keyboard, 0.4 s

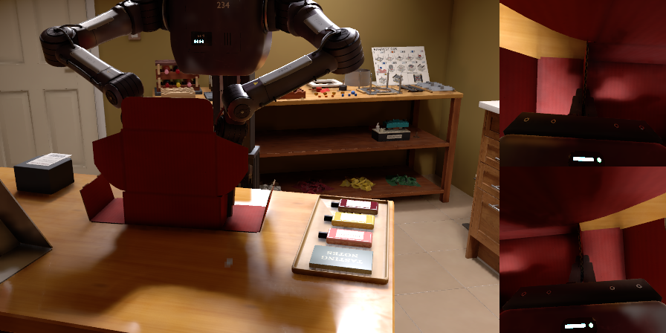R -297 493 1245, -5 95 -31, -99 0 16, 2. L -59 516 1215, -6 94 -33, -98 1 19, 3. Base. Camera 1445, 0 31 95, 100 0 0

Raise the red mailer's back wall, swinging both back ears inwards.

R> a3 r32 s5 z34 L> f4 x3
